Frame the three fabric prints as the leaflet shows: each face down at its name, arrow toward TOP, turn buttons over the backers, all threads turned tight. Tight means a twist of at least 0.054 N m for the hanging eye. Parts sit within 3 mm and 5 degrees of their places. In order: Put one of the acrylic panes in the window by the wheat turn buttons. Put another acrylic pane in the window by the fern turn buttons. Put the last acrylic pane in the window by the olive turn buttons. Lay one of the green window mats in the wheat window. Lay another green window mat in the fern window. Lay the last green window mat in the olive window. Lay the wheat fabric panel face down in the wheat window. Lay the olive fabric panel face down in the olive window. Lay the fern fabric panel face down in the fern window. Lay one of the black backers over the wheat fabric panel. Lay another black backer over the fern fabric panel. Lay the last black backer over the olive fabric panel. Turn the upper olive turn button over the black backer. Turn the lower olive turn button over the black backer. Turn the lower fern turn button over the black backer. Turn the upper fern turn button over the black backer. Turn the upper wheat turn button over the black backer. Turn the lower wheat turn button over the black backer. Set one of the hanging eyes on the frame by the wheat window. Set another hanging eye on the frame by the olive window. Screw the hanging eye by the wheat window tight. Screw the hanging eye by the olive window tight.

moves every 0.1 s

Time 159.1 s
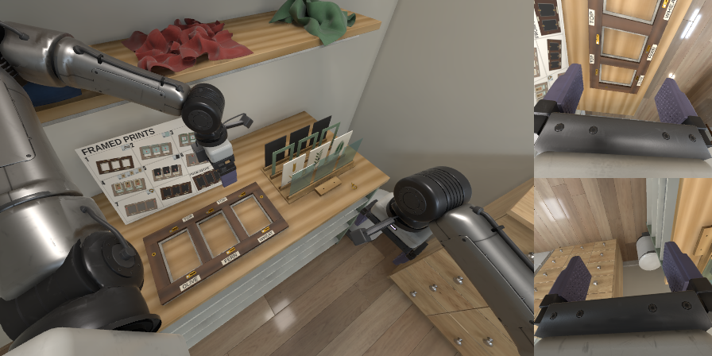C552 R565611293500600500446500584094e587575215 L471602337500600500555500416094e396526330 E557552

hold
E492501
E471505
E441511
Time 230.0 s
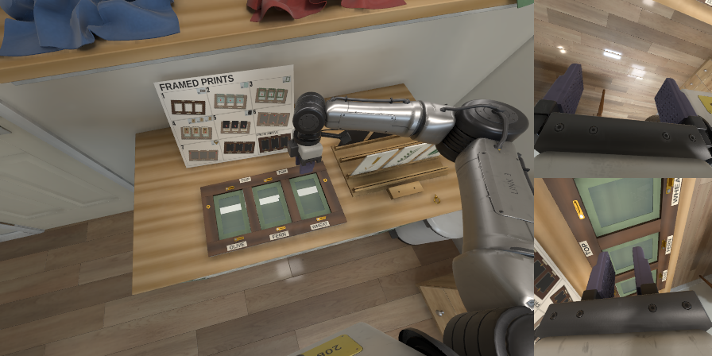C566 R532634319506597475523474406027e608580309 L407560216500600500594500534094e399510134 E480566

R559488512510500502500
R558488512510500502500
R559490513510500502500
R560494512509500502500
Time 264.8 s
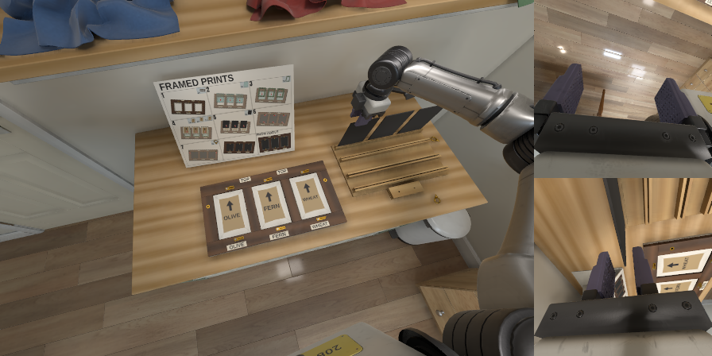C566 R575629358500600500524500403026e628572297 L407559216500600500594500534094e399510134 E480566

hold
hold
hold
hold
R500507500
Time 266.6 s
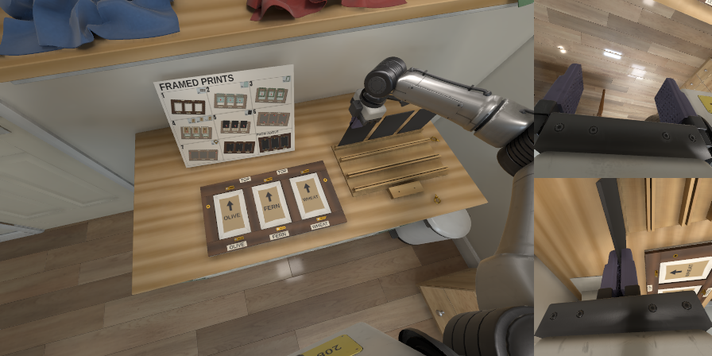C566 R575635358500600500523500403002e627575297 L407559216500600500594500534094e399510134 E480566

R498482498499500500500
R494478494497500499500
R484483483493500498500
R474491472489500496500
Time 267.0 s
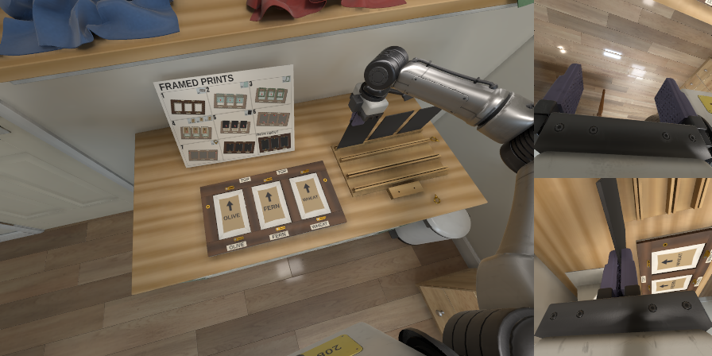C566 R571627353502600493523493403002e627573297 L407559216500600500594500534094e399510134 E480566

R465499462485501495500e483501513
R459504457483501495500e479503515
R457507455482501494500e474506517
R457507454481500494500e471511517
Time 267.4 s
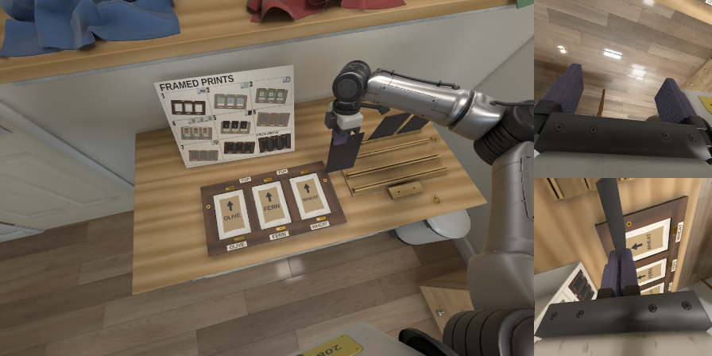C566 R554630335510594469520467408002e618575304 L407560216500600500594500534094e399510134 E480566

R457506453481500494500e468512517
R457507454481501494500e468513515
R460508457483501495500
R464509462485501495500
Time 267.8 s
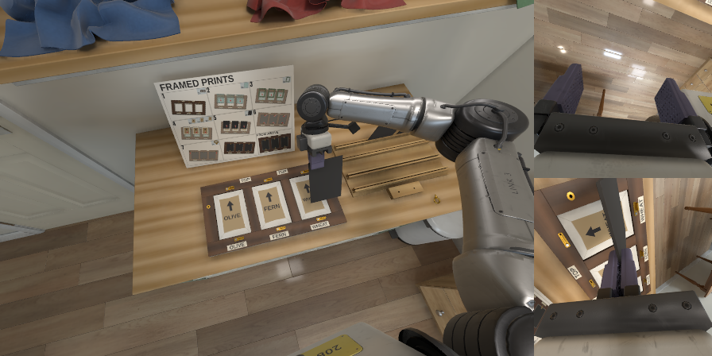C566 R536632316517582446516443419002e604580310 L407560216500600500594500534094e399510134 E480566

R474511473489500496500
R485513484493500498500
R494512493
R498509498499501500500
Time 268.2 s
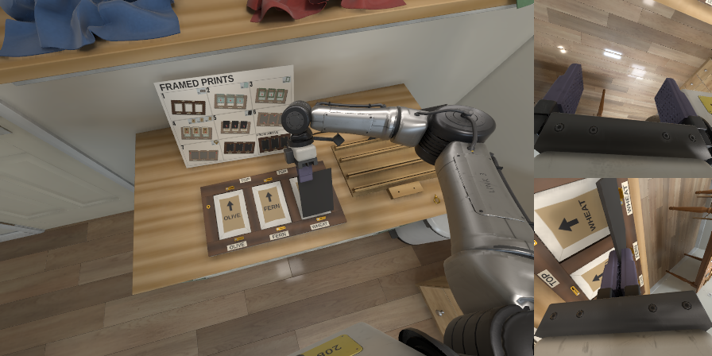C566 R530637310520577439514436424002e597586312 L407560216500600500594500534094e399510134 E480566

R500504500
hold
hold
R500507501
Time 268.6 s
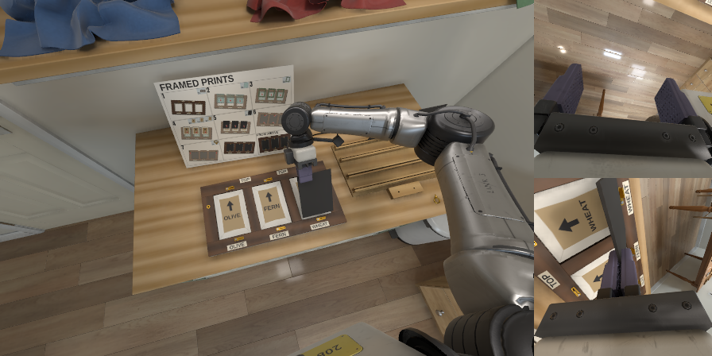C566 R530638310519577439514436424002e597586312 L407560216500600500594500534094e399510134 E480566

R500513501500499500500
R498510500
R497504500500500501500
R501501500499500503500
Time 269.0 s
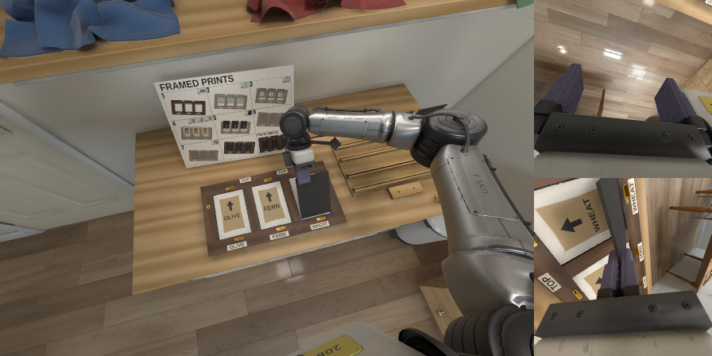C566 R530642310519576438515436425002e596588311 L407560216500600500594500534094e399510134 E480566

R505501500499500506500
R505501500
R503501500500500502524
R500500500500500500500
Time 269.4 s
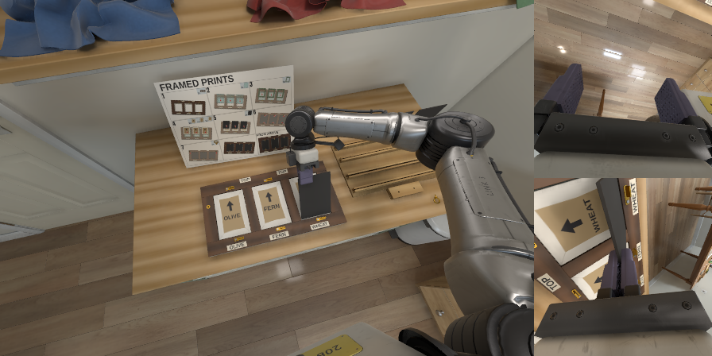C566 R531642310515577437518436426002e599589310 L407560216500600500594500534094e399510134 E480566

R500500500
hold
hold
hold
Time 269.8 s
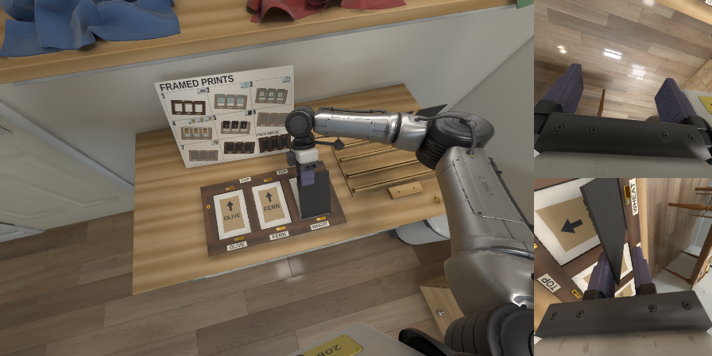C566 R531642310515577437518436426026e599589310 L407560216500600500594500534094e399510134 E480566

hold
hold
R500502501
R498513508
R497525515e487509502
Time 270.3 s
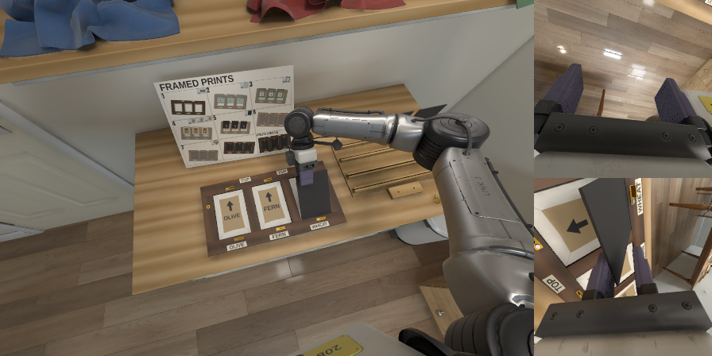C566 R531646312515577437518436426026e598590310 L407560216500600500594500534094e399510134 E480566

R496531516e485510502
R497531513
R498528510
R498524508
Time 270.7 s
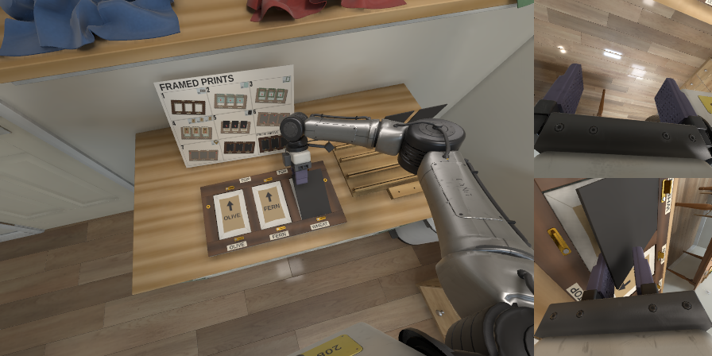C566 R530658318515576437518435426026e591595311 L407560216500600500594500534094e399510134 E480566

R498518509
R497511510
R497504511
R498499510
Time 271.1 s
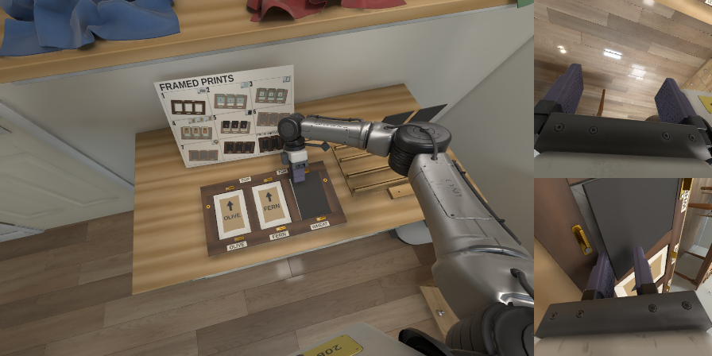C566 R528662322515576437518436426026e587597311 L407560216500600500594500534094e399510134 E480566

R498493509
R498488507
R499481502
R501476497
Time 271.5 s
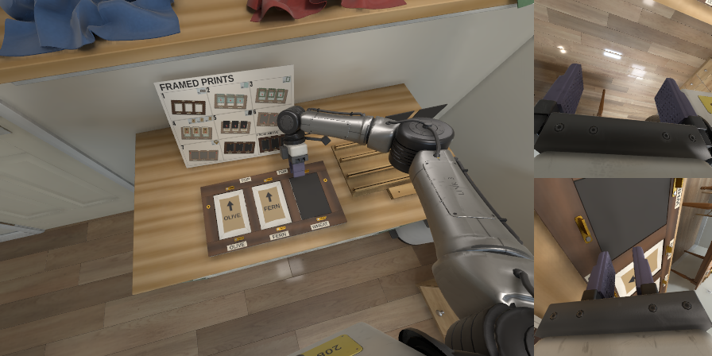C566 R528656324515577438518436425026e586595312 L407560216500600500594500534094e399510134 E480566

R502476494e511486502
R502481493
R501490495
hold
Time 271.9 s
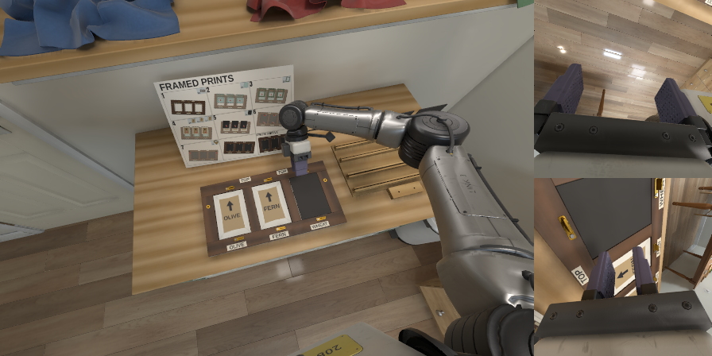C566 R529649322515577438518436425026e590591312 L407560216500600500594500534094e399510134 E480566

hold
R500500500
R501499500
R506496503502500501500
R513491508504500501500
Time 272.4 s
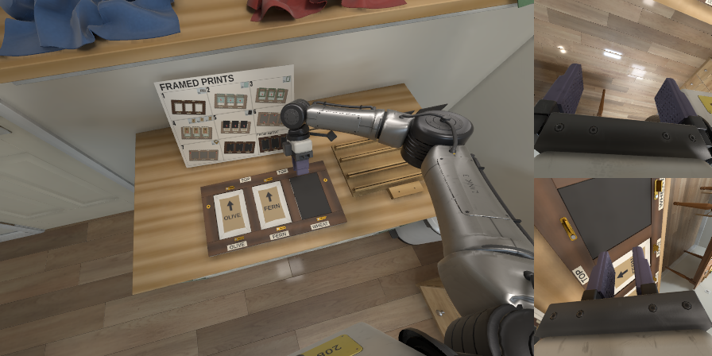C566 R530648322514578439518437424026e591590312 L407559216500600500594500534094e399510134 E480566

R524482514508500502500
R533474520511500503500
R540469524513500503500
R543469525514500503500
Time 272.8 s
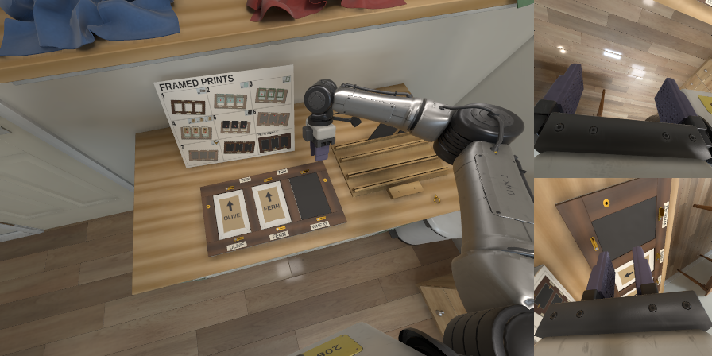C566 R545637331511588453520452415026e605582309 L407560216500600500594500534094e399510134 E480566

R543472525514500503500e539476484
R544477525514500503500e534479484
R547485527514500503500e533486481
R549493528514500503500e531492479
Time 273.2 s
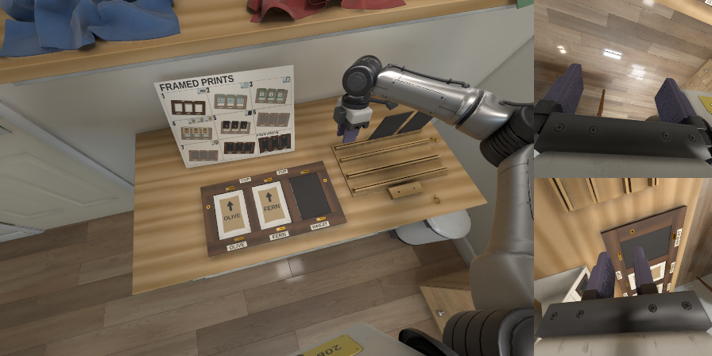C566 R565629343506596473522472407026e620574302 L407560216500600500594500534094e399510134 E480566

R551498529514500503500e529492479
R552501530514500503500
R553501531514500503500
R551501529512500503500
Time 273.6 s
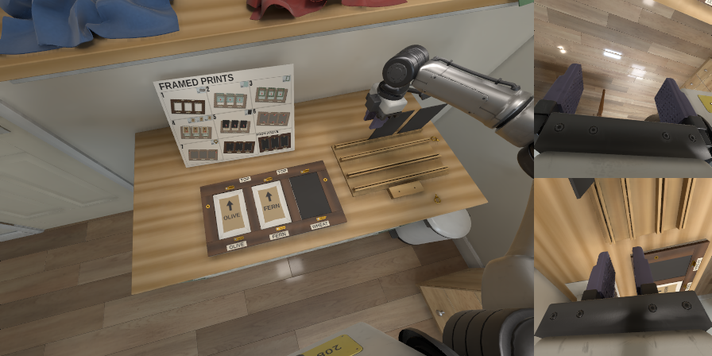C566 R587628356502600493523493403026e632571293 L407559216500600500594500534094e400510134 E480566

R549502527509500502500
R546501525506500501500
R534500519
R521501512
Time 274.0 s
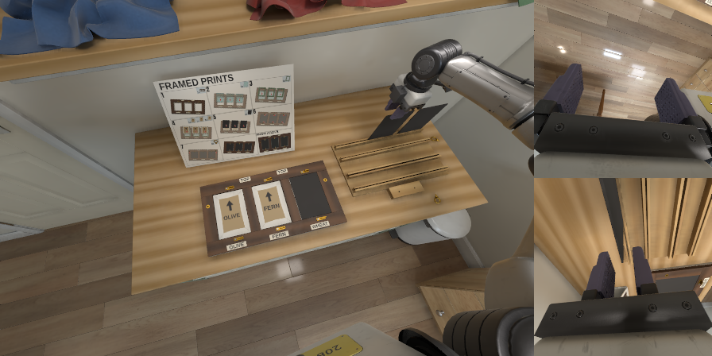C566 R605628365500600500523500403026e635571290 L407559216500600500594500534094e399510134 E480566

R509501505
hold
hold
hold
R499508500
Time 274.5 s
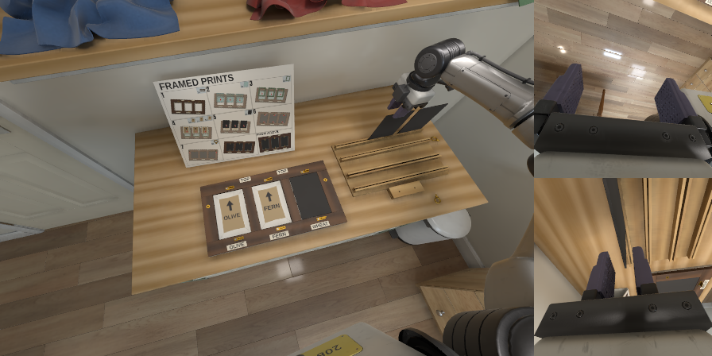C566 R606628366500600500523500403026e635571290 L407559216500600500594500534094e400510134 E480566

R499515501
R500518501e497503502
R500517500500500500474e498501501
R500511500
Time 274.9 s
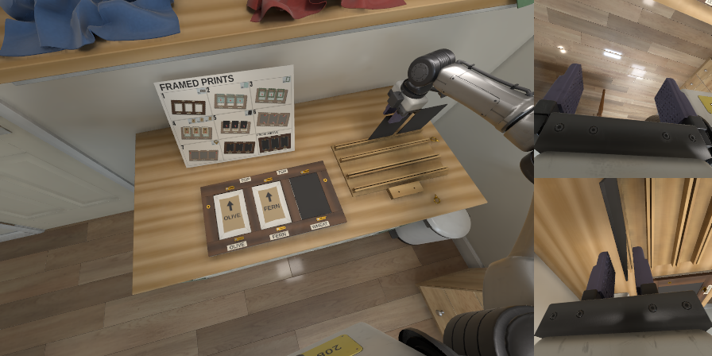C566 R606636366500600500523500403026e634573291 L407560216500600500594500534094e399510134 E480566

hold
hold
hold
hold
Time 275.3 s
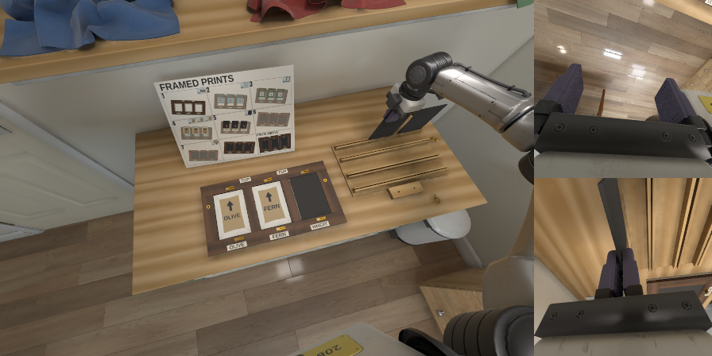C566 R606636366500600500523500403003e634574291 L407560216500600500594500534094e399510134 E480566

hold
hold
R500499500
R500495500
R499489500
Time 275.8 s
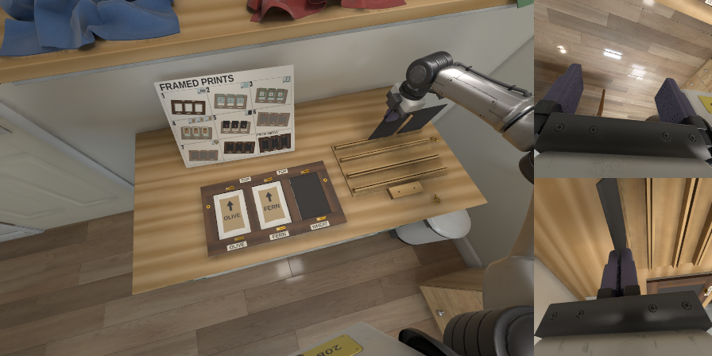C566 R606636366500600500523500403002e634573291 L407560216500600500594500534094e399510134 E480566

R496482498
R491478494498500500500
R478482487495500499500
R463490479493500498500
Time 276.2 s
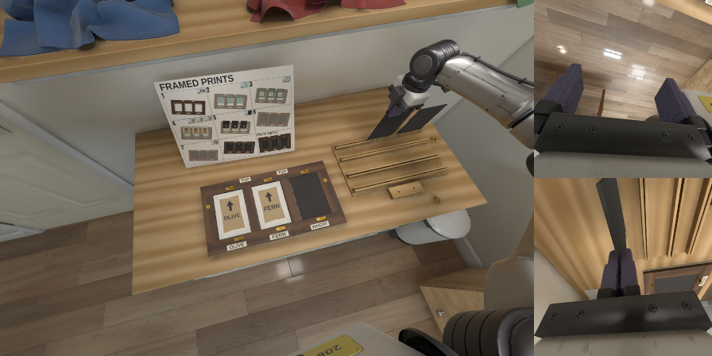C566 R601628363501600497523497403002e634571291 L407560216500600500594500534094e399510134 E480566

R451498472492500497500
R447502469491501497500
R445504467490501497500e483503515
R444504467489500497500e479502518
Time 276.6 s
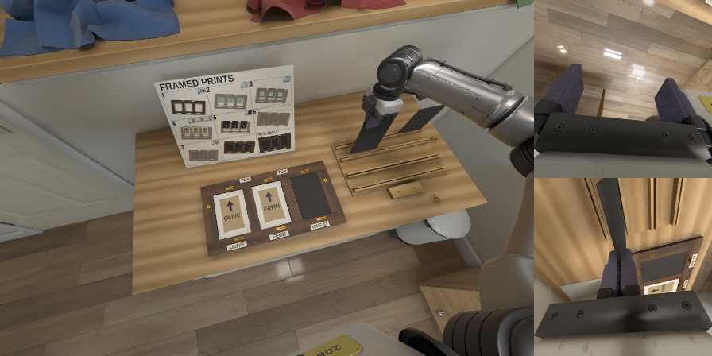C566 R579628350506599484522483404002e629573295 L407560216500600500594500534094e399510134 E480566

R444504467490500497500
R444504467490500497500
R444504467489500497500
R444504468489501497500
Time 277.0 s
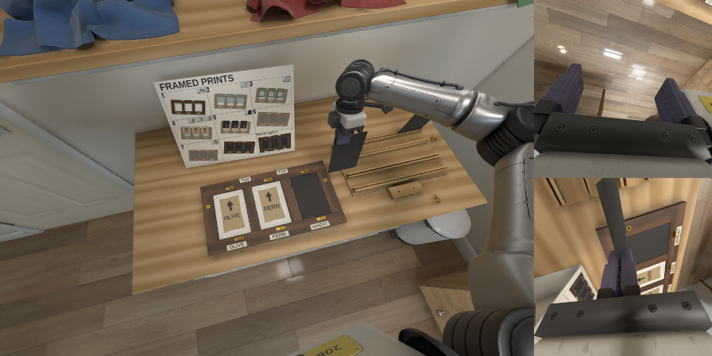C566 R555629336510595470521468408002e617575304 L407559216500600500594500534094e399510134 E480566

R443503468490501497500e462508520
R444503467490500497500e459507519
R445503468490500498500e457509517
R445504468490500497500
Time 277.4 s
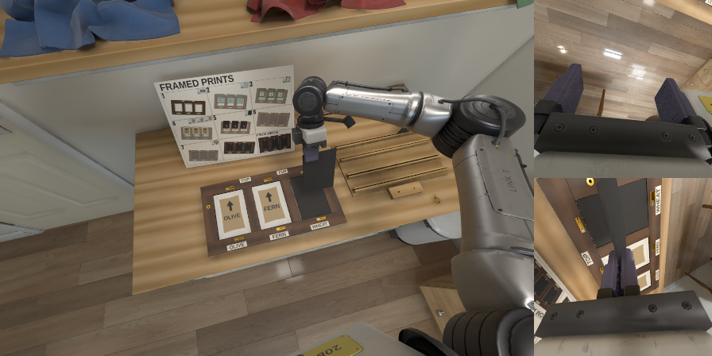C566 R531631322514589456519454413002e600579312 L407560216500600500594500534094e399510134 E480566

R445503468490501497500
R445503467491501497500
R448504469491500497500
R452506472491500498500e453511503
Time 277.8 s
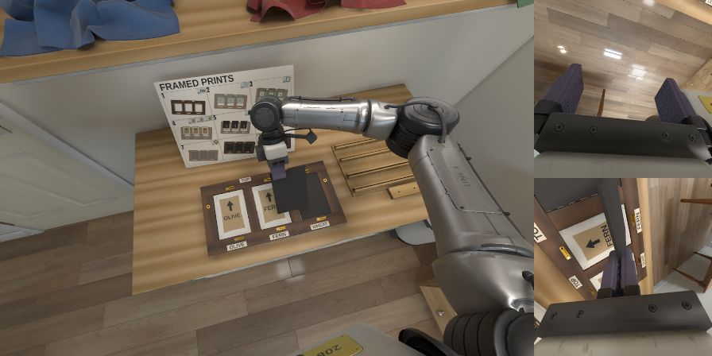C566 R508632308519581444515441421002e578586316 L407560216500600500594500534094e399510134 E480566

R465509480494500499500
R479513488497500499500
R491512494
R497509498
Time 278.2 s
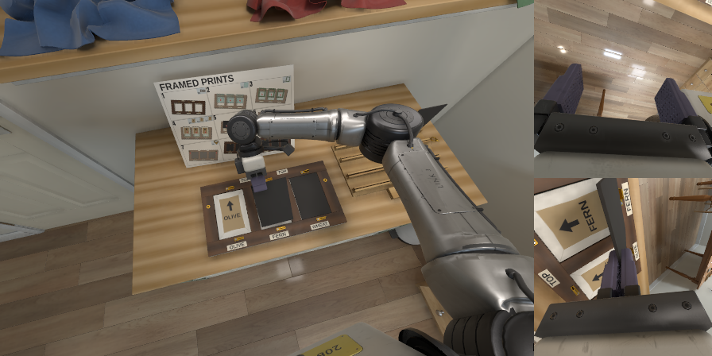C566 R497637302520577439514436425002e567590316 L407560216500600500594500534094e399510134 E480566

R500504501
hold
hold
R501506500
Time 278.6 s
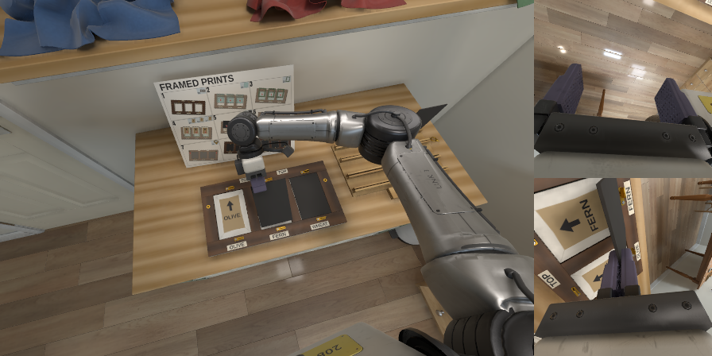C566 R497638302520577439514436424002e567590316 L407560216500600500594500534094e399510134 E480566

R501511500
R499509500499500500500
R498504500
R501501500499500503500
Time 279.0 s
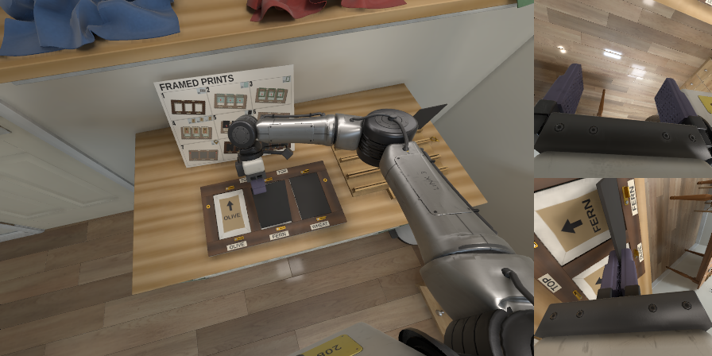C566 R496641302520576438514436425002e566592315 L407560216500600500594500534094e399510134 E480566

R505500500499500506500
R505500501
R503500501499500502524
hold
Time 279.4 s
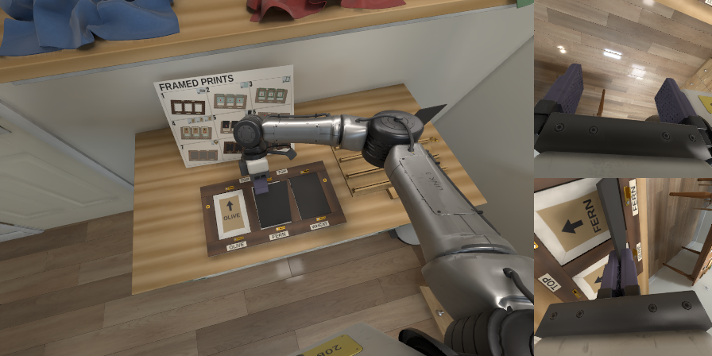C566 R498642302515577437518436426002e570593315 L407560216500600500594500534094e399510134 E480566

hold
hold
hold
hold
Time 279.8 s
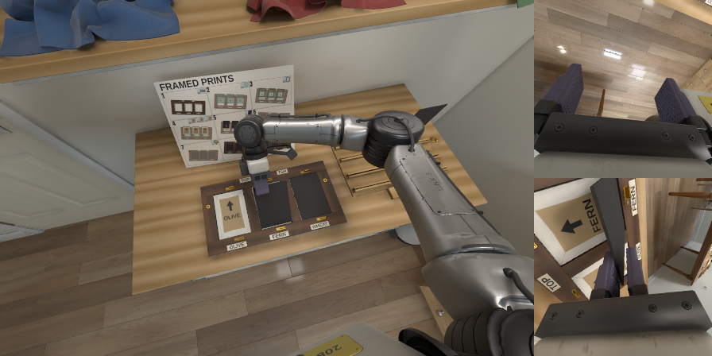C566 R498642302515576437518435426017e570593315 L407560216500600500594500534094e399510134 E480566

hold
hold
R500503501
R498514508
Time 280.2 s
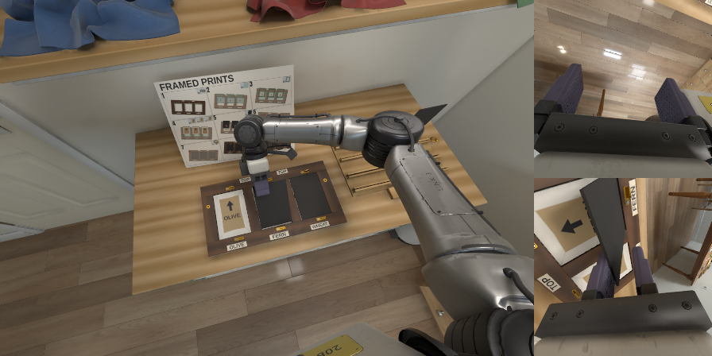C566 R498642302515576437518435426026e570593315 L407560216500600500594500534094e399510134 E480566

R496525514
R496530515
R497530514
R498528510
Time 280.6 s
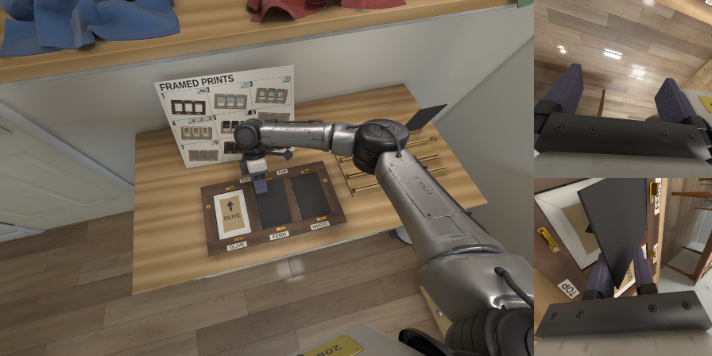C566 R497654308515576437518435426026e565598313 L407560216500600500594500534094e399510134 E480566

R498524508e490506497
R498518509
R497511512
R497504511
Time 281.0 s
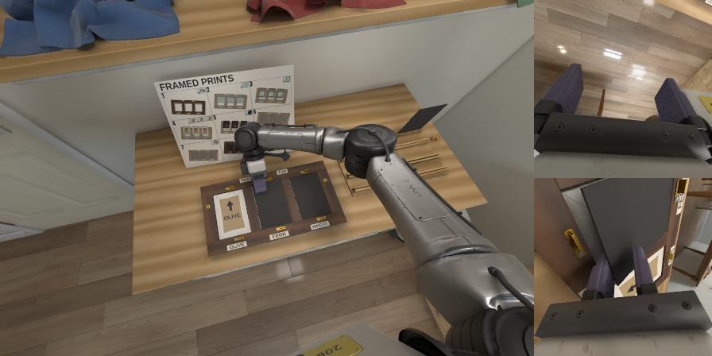C566 R496662312515576437518435426026e560601312 L407560216500600500594500534094e399510134 E480566

R498499509
R498493509
R498489507
R499481502
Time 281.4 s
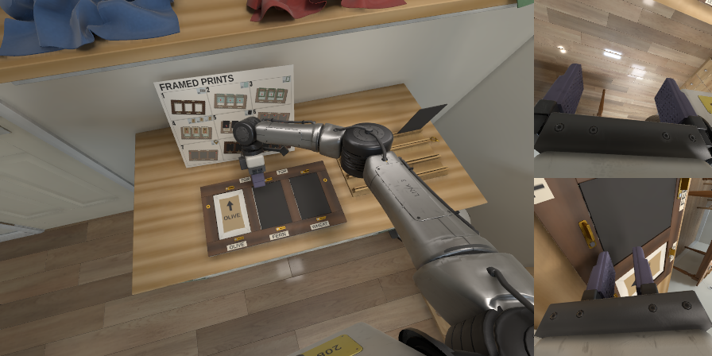C566 R495659316515576437518435426026e558599312 L407559216500600500594500534094e399510134 E480566

R501475497
R502476494
R502482493
R501490495
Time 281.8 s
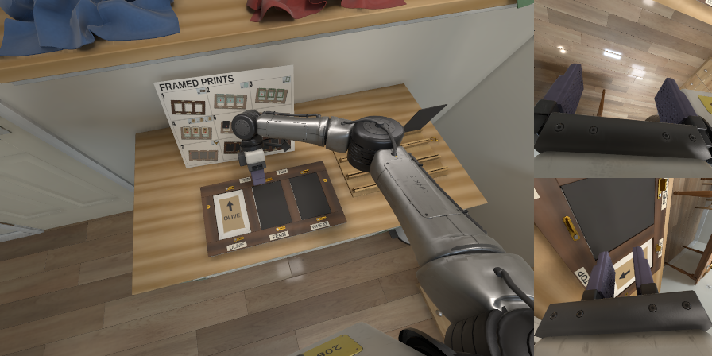C566 R495650314515577437518436426026e562596314 L407560216500600500594500534094e399510134 E480566

hold
hold
R500500500
R501500500
R508497503502500500500
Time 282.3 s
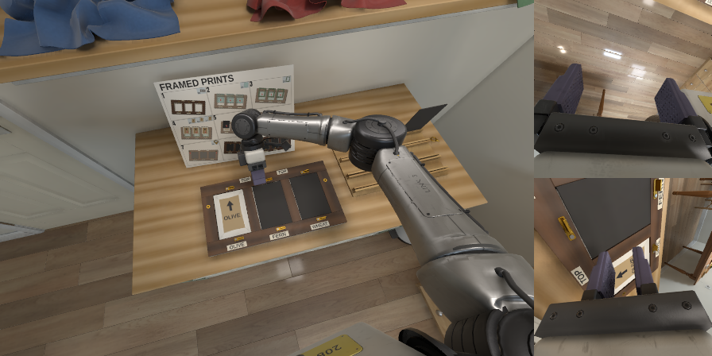C566 R495649314515576437518435426026e563595314 L407559216500600500594500534094e399510134 E480566

R517494507503500500500
R531489514505500501500e531486504
R544485519507500502500e545481503
R552482522509500502500e552480500
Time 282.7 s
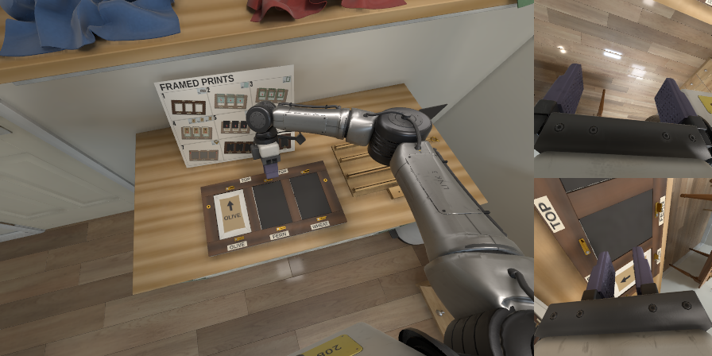C566 R508645319514581443519442421026e576590315 L407560216500600500594500534094e399510134 E480566

R555482523509500502500e553481496
R555481524509500502500e551481493
R555480524509500502500e548481490
R555481523509500502500e548481486
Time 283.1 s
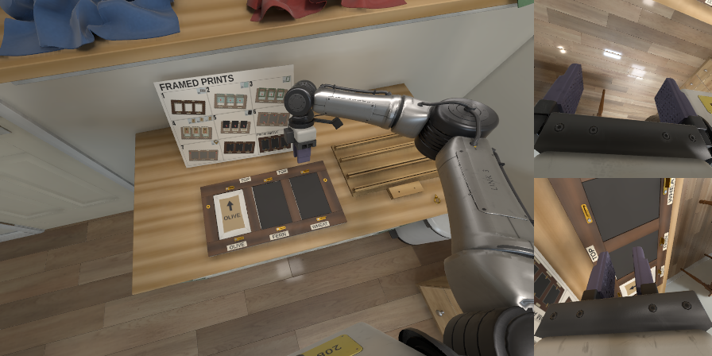C566 R532636329511589455521454414026e598582312 L407559216500600500594500534094e399510134 E480566

R555482523509500502500
R555483523509500502500
R555486524509500502500
R556491524509500502500
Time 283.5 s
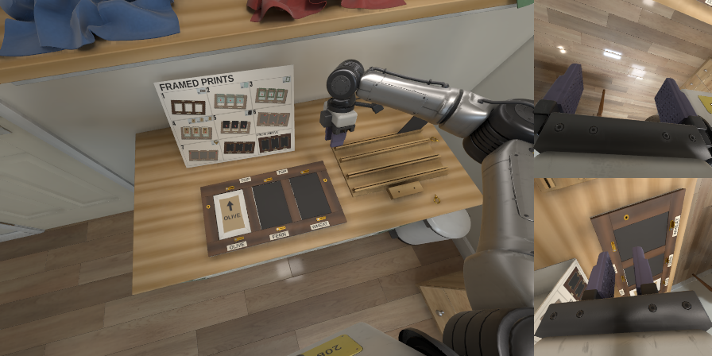C566 R556629339507594468522467408026e616576304 L407560216500600500594500534094e399510134 E480566

R557496525509500502500
R557499525509500502500e528490480
R557501525509500502500
R558501525510500502500
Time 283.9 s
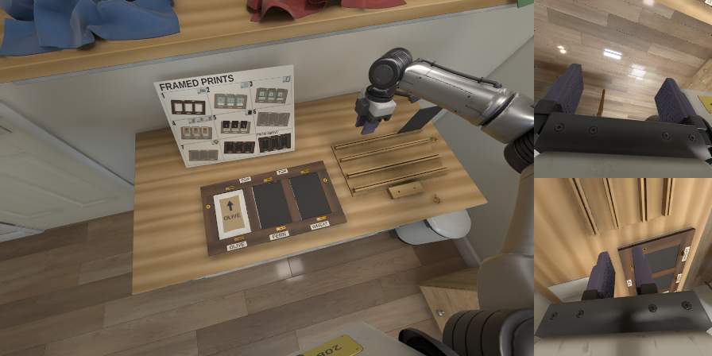C566 R580628350504598481523480405026e629572296 L407560216500600500594500534094e399510134 E480566

R558501524510500502500
R558501524509500501500
R558501525509500501500
R557501525508500502500
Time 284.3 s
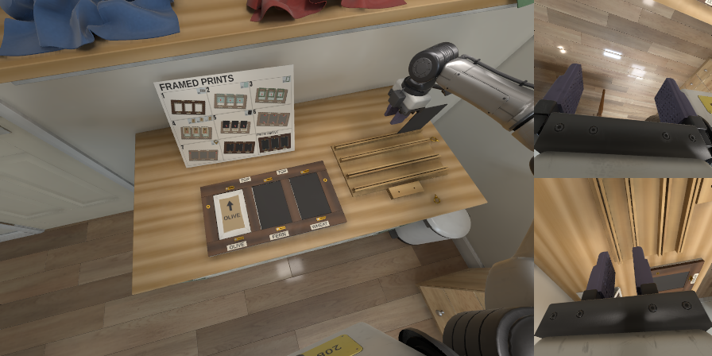C566 R606629361501600494523494403026e636571289 L407559216500600500594500534094e399510134 E480566

R558501524506500501500
R555500523e496499503
R551500521e490499511
R537500516
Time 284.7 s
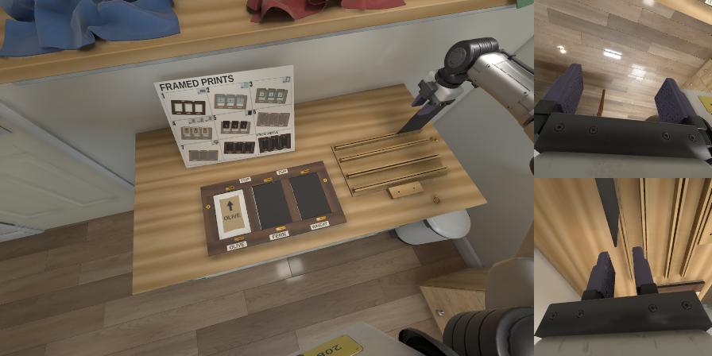C566 R630629370500600500523499403026e635571290 L407560216500600500594500534094e399510134 E480566

R523501510
R510501505
hold
hold
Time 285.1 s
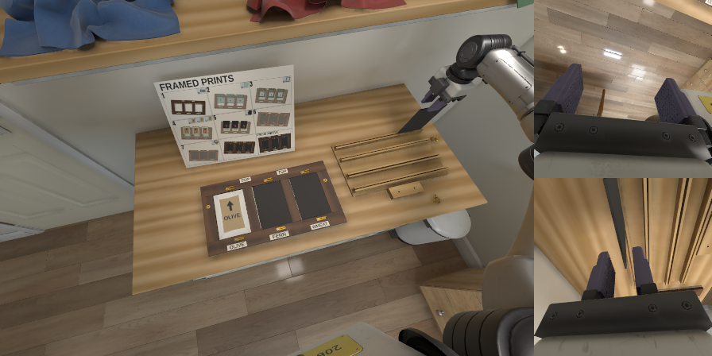C566 R637629373500600500523499403026e632572292 L407560216500600500594500534094e399510134 E480566

hold
hold
R500508500
R499515500
